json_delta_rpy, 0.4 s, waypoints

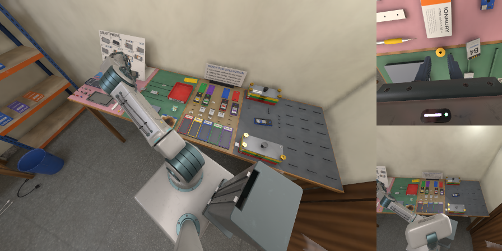R 711 -207 69, 0 0 -100, 29 -96 -1, 32. Base. Head -51 57. Camera -32 95 690, 34 -42 -84, -78 -63 0

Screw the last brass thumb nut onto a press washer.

{"arm": {"position": {"x": -1.2, "y": -4.5, "z": -54.4}, "rotation": {"roll": 0.1, "pitch": -0.6, "yaw": 0.4}}}
